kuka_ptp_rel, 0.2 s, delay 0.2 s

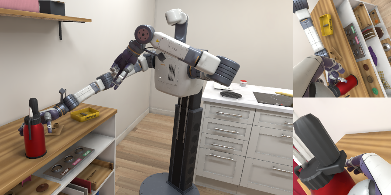R joints 65 15 -70 46 15 -17 126, 852 -75 106, 53 74 -42, 82 -58 2, 96, tips 15 -13 123, 22 107 124, 4 106 126, -13 107 122, -28 104 102. L joints 101 45 -76 94 102 -77 -81, 600 166 339, 67 6 -74, 37 83 41, 80, tips 15 1 124, 24 -94 126, 6 -94 125, -10 -40 66, -22 -39 60. Torso joints 724. Base. Camera 1064 875 546, -64 -71 -29, -76 65 6

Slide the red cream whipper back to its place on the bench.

R: PTP_REL {A1 6.75, A2 7.58, A3 -6.52, A4 10.19, A5 10.56, A6 -7.90, A7 -5.22}
L: PTP_REL {A1 0.02, A2 0.02, A3 0.00, A4 0.12, A5 -0.03, A6 0.01, A7 0.10}
L: GRIP(79.8)
